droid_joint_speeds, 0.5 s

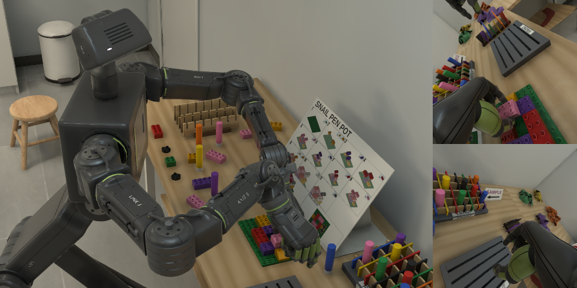R joints 95 57 -93 114 56 -90 92, 504 -286 183, 1 1 -100, 82 -57 0, 26, tips 15 18 124, 15 75 125, 6 44 74, -10 40 66, -21 39 60. L joints 83 17 -101 88 77 -43 10, 480 -69 50, -1 5 -100, -41 91 5, 16, tips 14 -25 124, 16 -67 125, 7 -45 63, -10 -43 56, -22 -42 51. Torso joints 365. Base. Camera 339 -1304 1143, -3 84 -54, 100 4 2

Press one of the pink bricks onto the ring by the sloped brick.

[0.00, 0.00, 0.00, 0.00, 0.00, 0.01, 0.00, 0.73, 0.000, 0.000, 0.000, 0.000, 0.000, 0.000, 0.000, 0.000, 0.000, 0.000, 0.000, 0.000, 0.000, 0.000, 0.000, -0.03, 0.03, 0.01, 0.03, -0.06, 0.07, 0.02, 0.99, 0.001, 0.003, 0.001, -0.001, -0.003, 0.001, 0.000, 0.000, 0.000, 0.000, 0.000, 0.000, 0.000, 0.000, 0.000, 0.000, 0.000, 0.000, 0.000]
